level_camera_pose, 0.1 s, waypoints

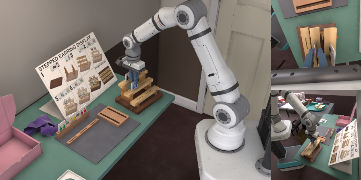R -11 974 1361, 3 100 -3, -74 4 67, 12. Base. Camera 1111, 0 60 80, 100 1 0
R497744590503600497426504567012 B500500500

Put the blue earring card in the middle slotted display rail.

R497744590502600497426504567015
